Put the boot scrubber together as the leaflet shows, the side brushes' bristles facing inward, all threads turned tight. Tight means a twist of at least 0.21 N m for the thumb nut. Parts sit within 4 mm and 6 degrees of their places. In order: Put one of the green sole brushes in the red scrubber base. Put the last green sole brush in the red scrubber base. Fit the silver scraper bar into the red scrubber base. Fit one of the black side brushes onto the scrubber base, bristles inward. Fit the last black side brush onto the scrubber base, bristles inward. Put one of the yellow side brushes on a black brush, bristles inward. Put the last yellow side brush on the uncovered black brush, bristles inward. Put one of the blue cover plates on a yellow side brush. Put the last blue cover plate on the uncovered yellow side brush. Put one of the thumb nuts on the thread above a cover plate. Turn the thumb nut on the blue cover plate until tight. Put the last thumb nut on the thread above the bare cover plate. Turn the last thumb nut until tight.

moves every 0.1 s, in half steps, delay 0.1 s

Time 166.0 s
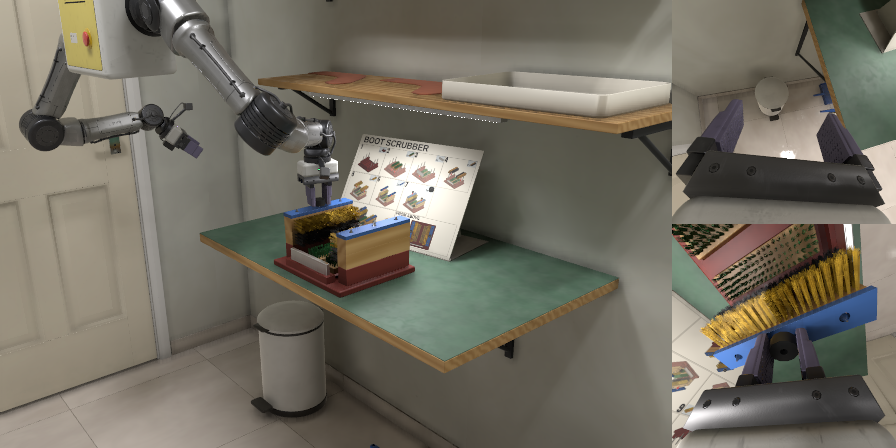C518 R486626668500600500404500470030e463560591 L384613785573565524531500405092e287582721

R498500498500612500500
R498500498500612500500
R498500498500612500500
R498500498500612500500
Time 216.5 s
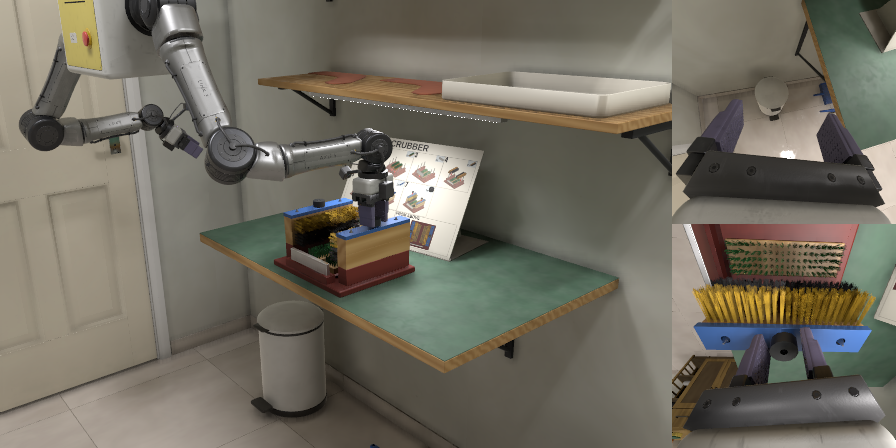C518 R519626625501600500556500583040e443577596 L384613785572565524531500405092e287582721

R500500500500392500500
R500500500500394502500
R500498500500394502500
R500498500500392500500
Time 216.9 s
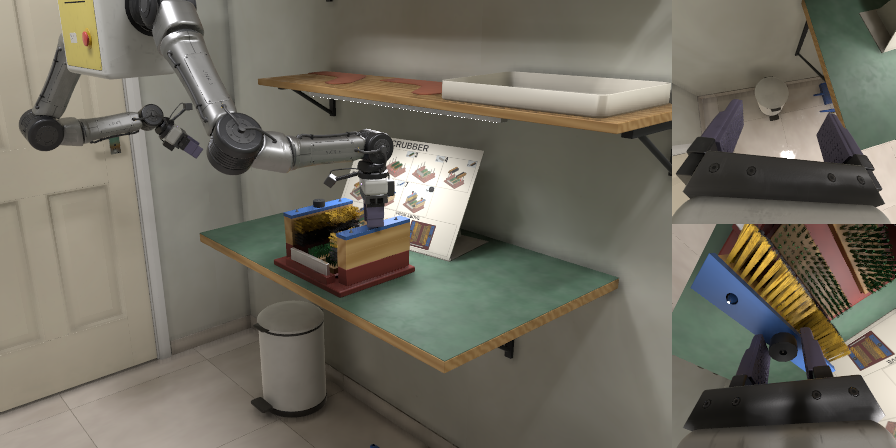C518 R519626625500600500489500599040e448568587 L384613785572565524531500405092e287582721

R500500500500392500500
R500500500500392500500
R500500500502392500500
R500500500502392500500
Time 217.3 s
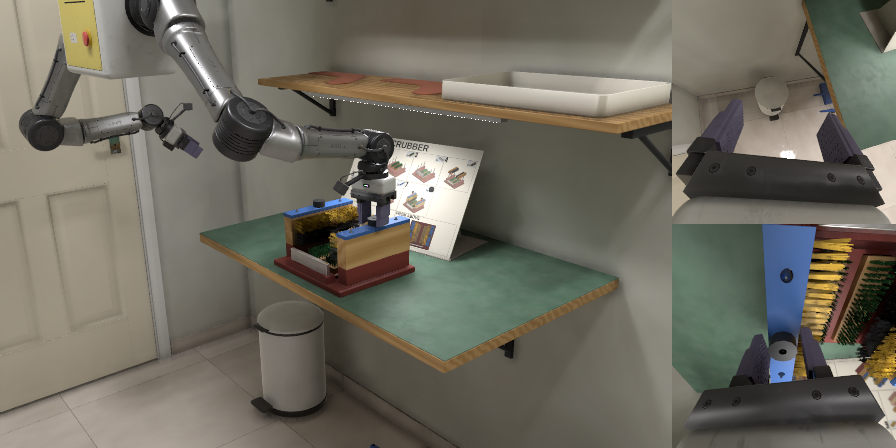C518 R519626625500600500422500563040e453560582 L384613785572565524531500405092e287582721

R500500500500392500500
R502498500500398500500
R502498500500436500500
R500500500500476500500
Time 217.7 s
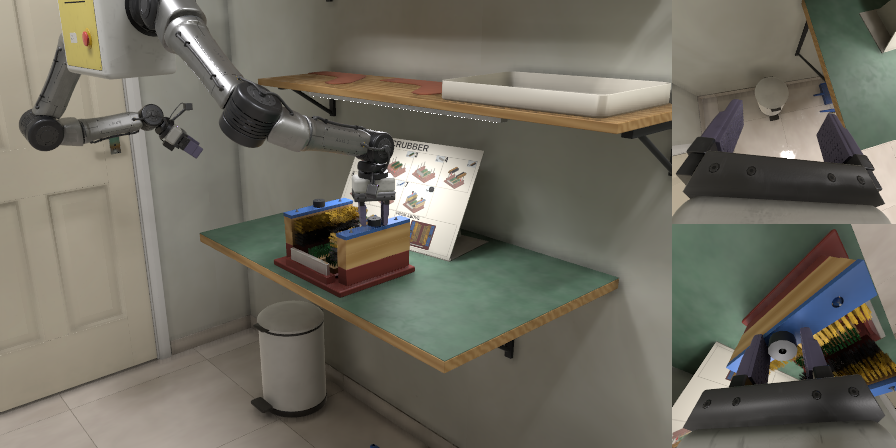C518 R519626625500600500402500480040e458552578 L384613785572565524531500405092e287582721

hold
R500500500500500500480
hold
hold
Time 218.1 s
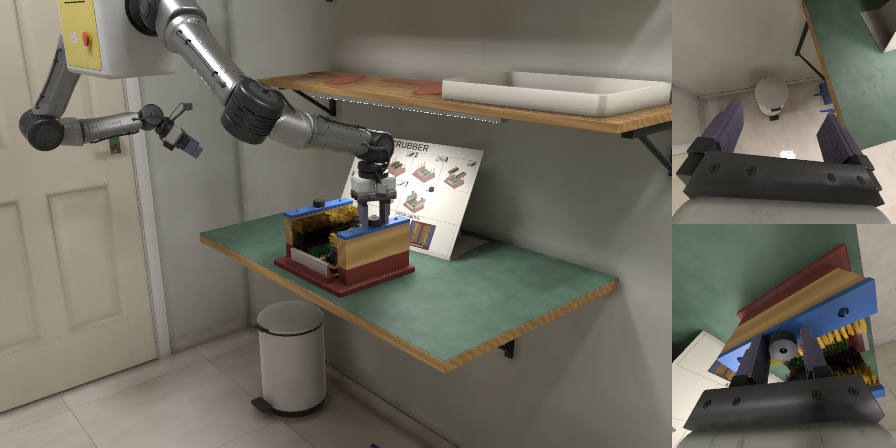C518 R519626625500600500405500469040e458552578 L384613785572565524531500405092e287582721

hold
hold
hold
R498500500500508500500
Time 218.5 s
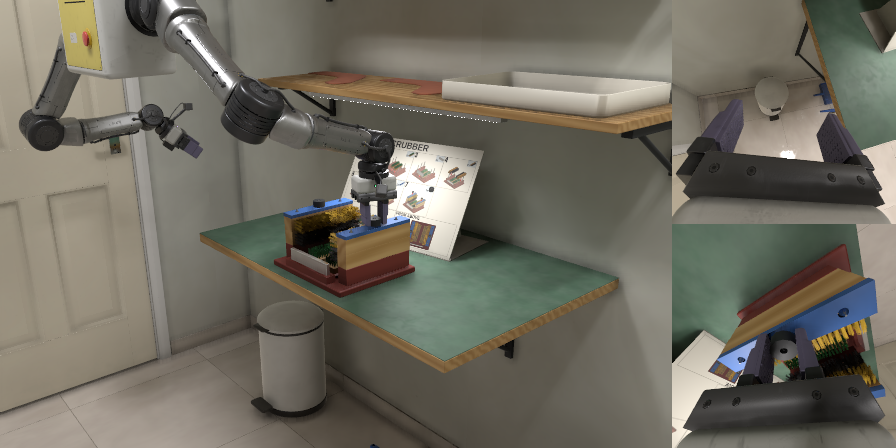C518 R520626625500600500405500470029e459552578 L384613785572565524531500405092e287582721

R498500500500544500500
R498500500500584500500e481530509
R498500500500604500500
R498500500500610500500
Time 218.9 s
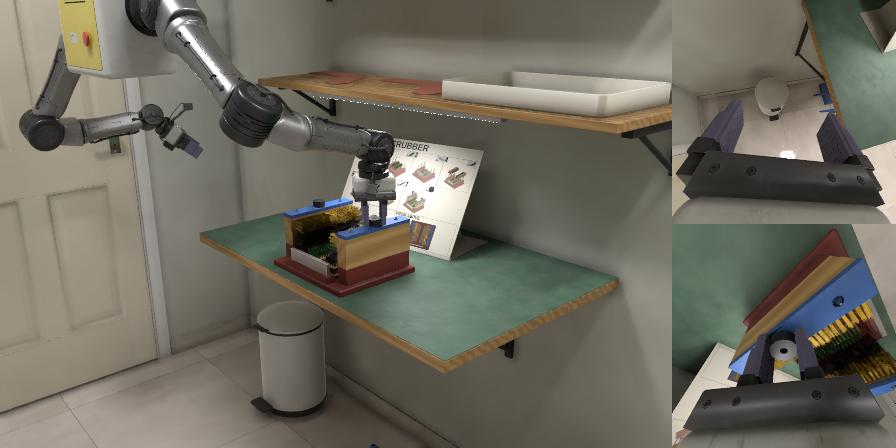C518 R520626625500600500400500500029e457554579 L384613785573565524531500405092e287582721

R498500500500610500500
R498500500500610500500
R498500500500608500500
R498500500500610500500
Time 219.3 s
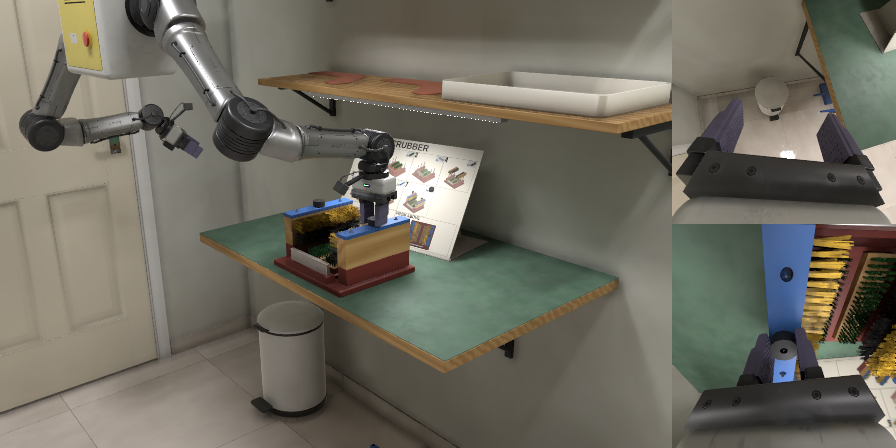C518 R520626624500600500430500571029e452562582 L384613785572565524531500405092e287582721

R498500500500610500500
R498500500500610500500e471546538
R498500500500608500500
R498500502500610500500
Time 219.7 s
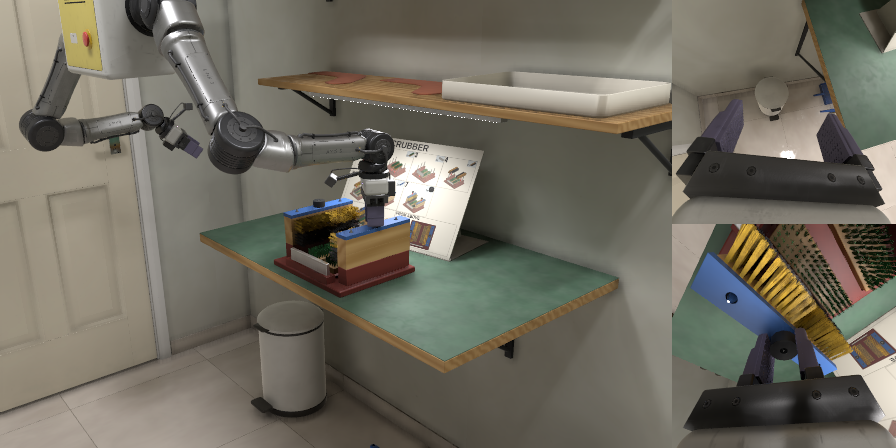C518 R520626624500600500502500600029e447570589 L384613785572565524531500405092e287582721

R498500502500610500500
R498500502500602500500
R498500502500564500500
R498500502500526500500
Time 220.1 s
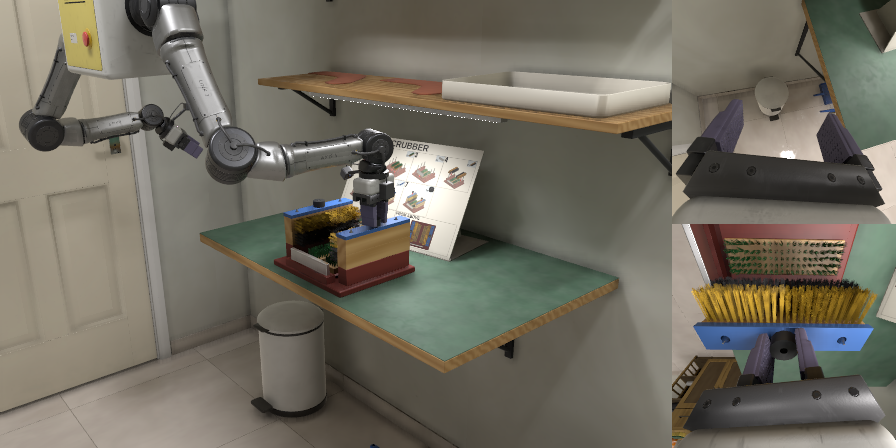C518 R520626624500600500571500570029e442579598 L384613785572565524531500405092e287582721

hold
hold
R498500502500542500500
R498500502500588500500
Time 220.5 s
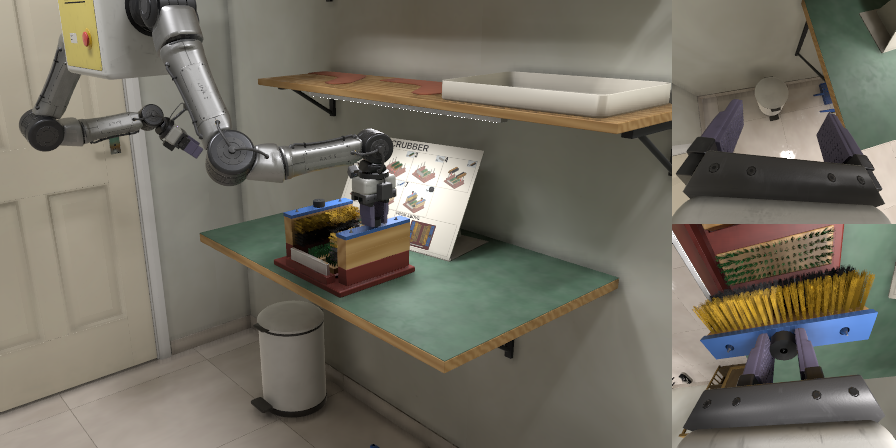C518 R520626624500600500579500562029e442580600 L384613785573565524531500405092e287582721

R498500502500606500500
R498500502500608500500
R498500502500610500500
R500500502500608500500e493520566
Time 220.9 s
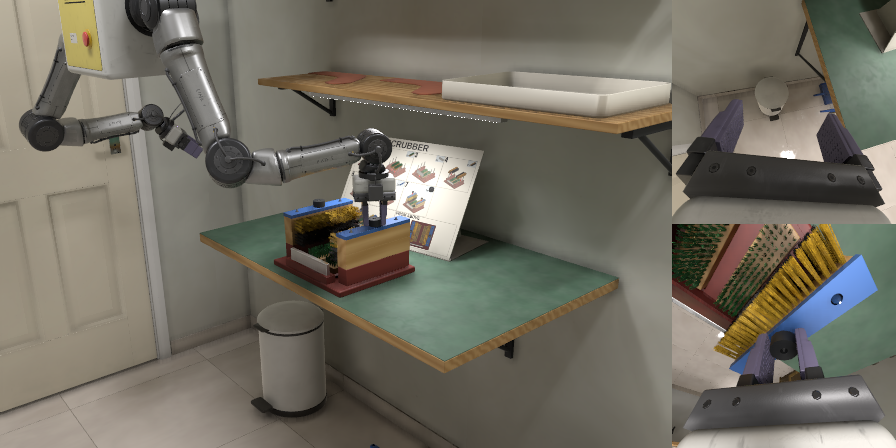C518 R520626624500600500600500497029e439585611 L384613785572565524531500405092e287582721

R500500502500608500500
R500500502500608500500
R500500502500610500500e502508570
R500500502500602500511
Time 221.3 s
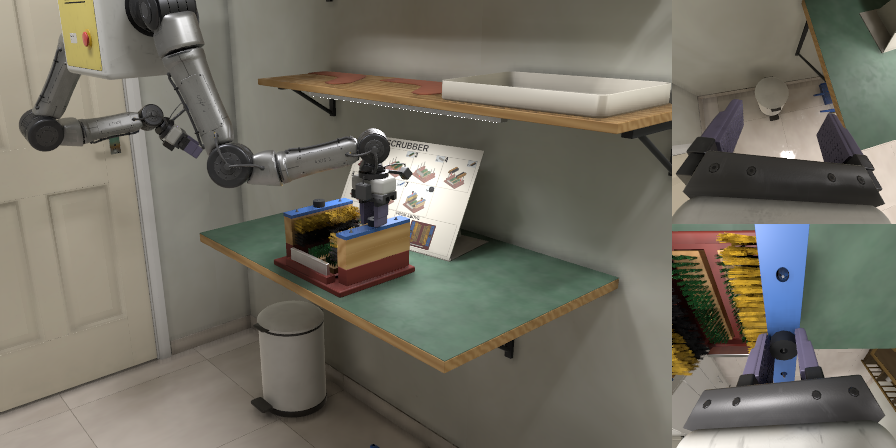C518 R520626624500600500575500433029e438589626 L384613785572565524531500405092e287582721

R500500502500566500500e506502556
hold
hold
R500498498500492500500
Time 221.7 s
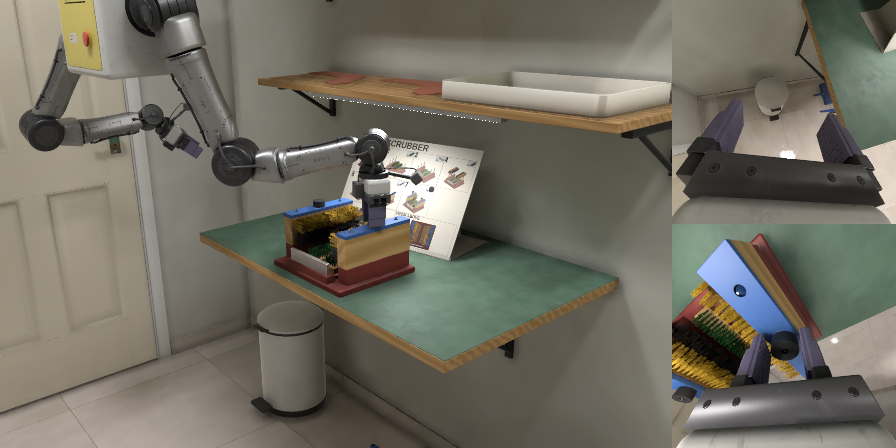C518 R519627625500600500525500403040e439590636 L384613785572565524531500405092e287582721

R502498500500456498500
R502500500500416498500
R500500498500396500500
R500500498500392500500e495490424
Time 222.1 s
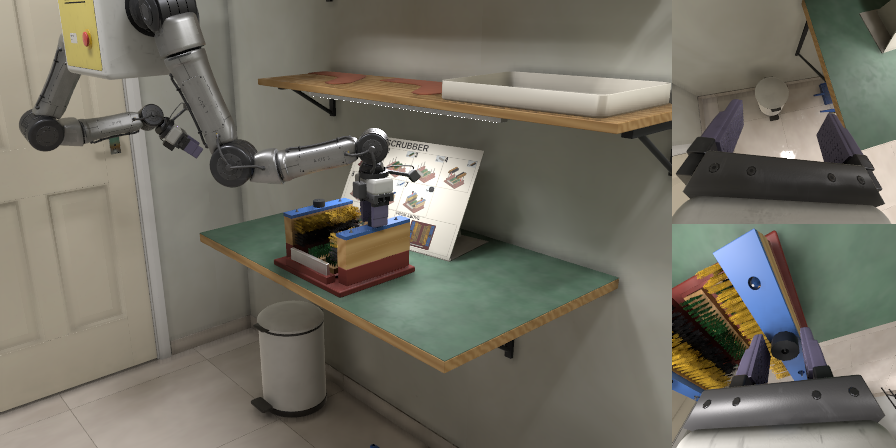C518 R520626625501600500553499415040e438590631 L384613785572565524531500405092e287582721

R500500500500392500500
R498500500500392500500
R500500502500392500500
R500500500500392500500
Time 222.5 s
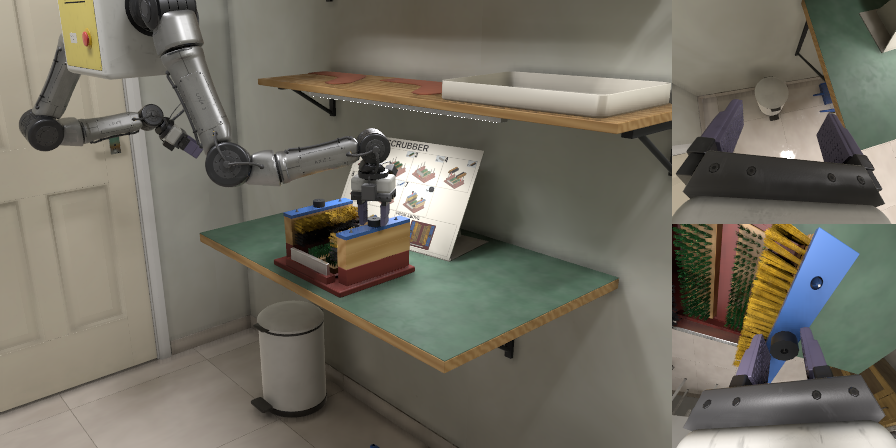C518 R519626624501600499598499479040e438587616 L384613785572565524531500405092e287582721

R500500498500392502500
R500500500502392502500e515468435
R502500500502394500500
R500500500500394500500
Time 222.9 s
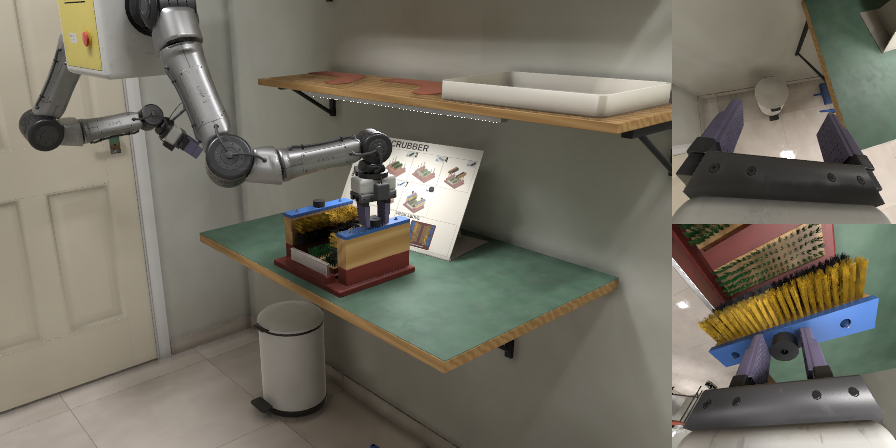C518 R519626625500600500583500555040e441581603 L384613785572565524531500405092e287582721

R500500500500392500500
R500498500500392500500
R500498500500392500500
R500500500500392502500
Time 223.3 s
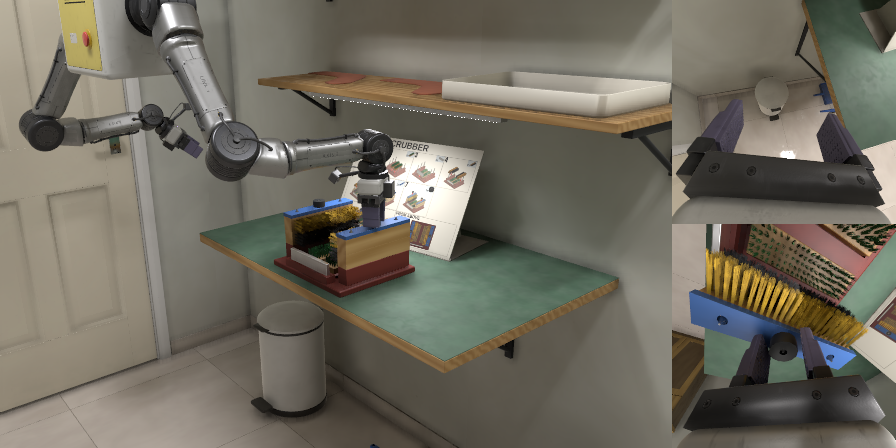C518 R520626625501600500519500598040e445573592 L384613785572565524531500405092e287582722

R500500500500392502500
R500500500502394500500
R500500500502392500500
R500500500500392500500
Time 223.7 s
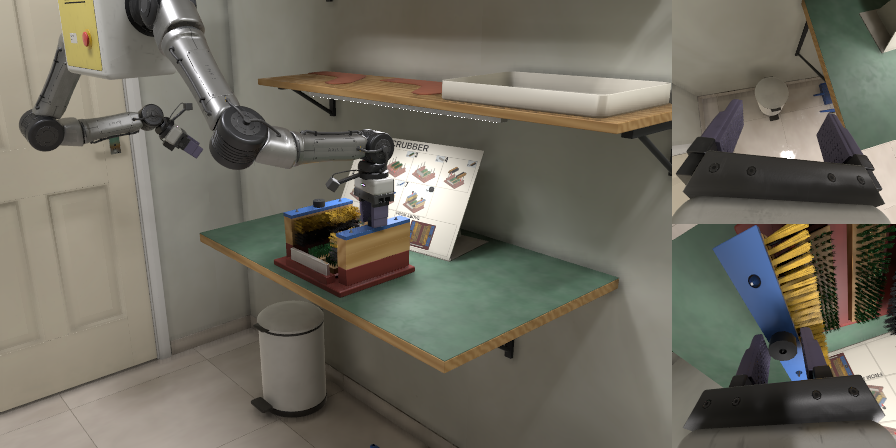C518 R519626625500600500452500588040e450565584 L384613785573565524531500405092e287582721

R502498500500392500500
R500498500500392500500
R500500500500392500500
R500500500500400500500
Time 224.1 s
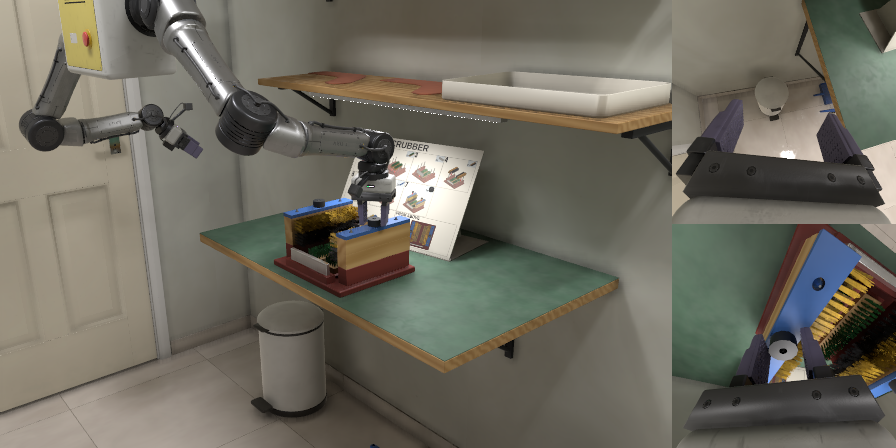C518 R519626624500600500402500518040e455557580 L384613785572565524531500405092e287582721

R500500500500436500500
R500500500500476500500
hold
R500500500500500500480
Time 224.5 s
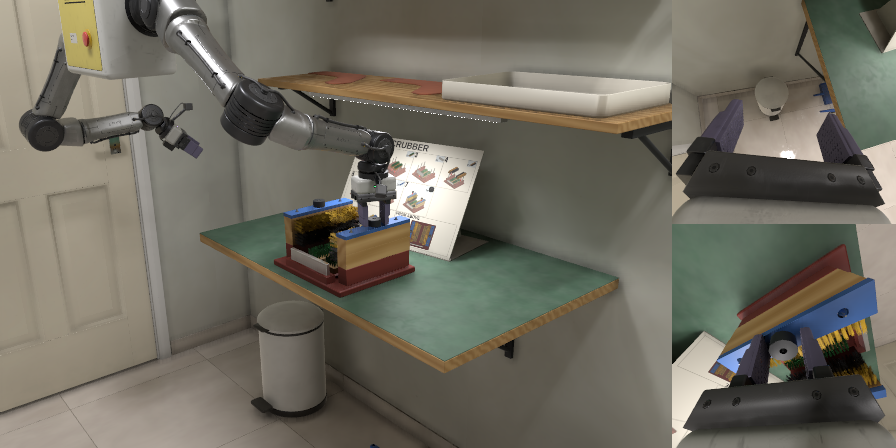C518 R519626624500600500405500470040e458552578 L384613785573565524531500405092e287582721

hold
hold
hold
hold
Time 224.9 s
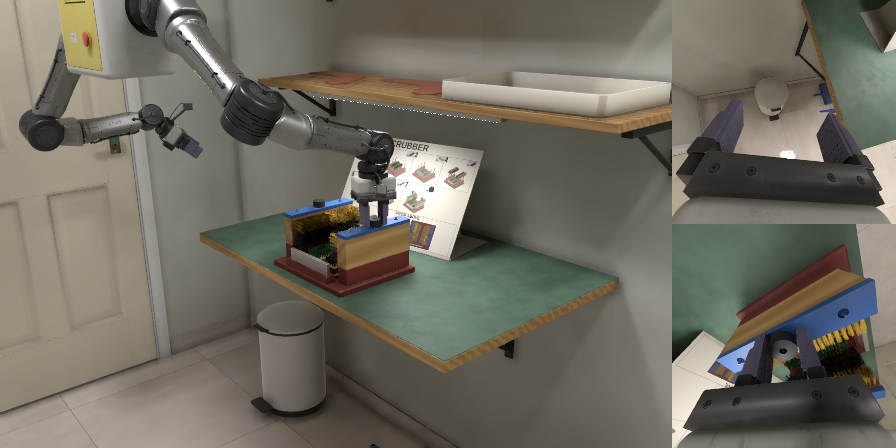C518 R520626625500600500405500470030e458552578 L384613785572565524531500405092e287582721

hold
R500500500500508500500
R500500500500544500500
R500500500500584500500e479528509
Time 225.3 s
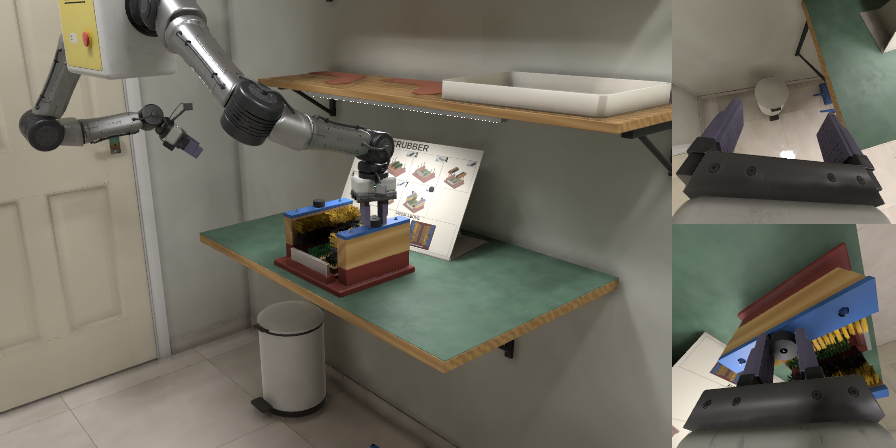C518 R520626625500600500403500475029e458552578 L384613785572565524531500405092e287582721

R500500500500604500500
R498500500500608500500
R498500500502610500500
R498500500502608500500
